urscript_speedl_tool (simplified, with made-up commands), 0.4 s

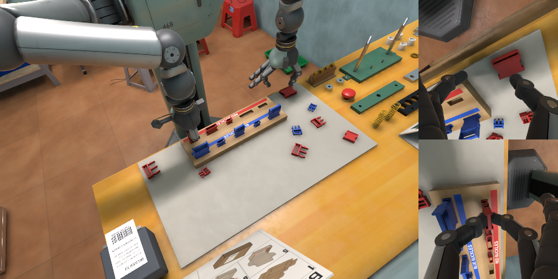R -128 564 441, -7 99 15, -48 -16 86, 0, tips 0 -6 143, 23 78 145, 0 7 145, -23 87 141. L 187 580 653, 1 100 0, 100 -1 -8, 61, tips 0 41 145, 23 -100 131, 0 -38 147, -23 -102 129. Base. Camera 646, -10 80 59, 99 12 0

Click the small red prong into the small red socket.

right: speedl(in_tool([0.000, 0.000, 0.000, 0.00, 0.00, 0.00]), a=5)
right: rq_move(255)
right: set_thumb([0.000, 0.000, 0.000])
right: set_index([0.000, 0.000, 0.000])
right: set_middle([0.000, 0.000, 0.000])
right: set_ring([0.000, 0.000, 0.000])
left: speedl(in_tool([-0.032, -0.053, -0.015, 0.00, 0.00, 0.00]), a=5)
left: rq_move(131)
left: set_thumb([0.000, 0.000, 0.000])
left: set_index([0.000, 0.000, 0.000])
left: set_middle([0.000, 0.000, 0.000])
left: set_ring([0.000, 0.000, 0.000])
set_base([0.000, 0.000, 0.000])
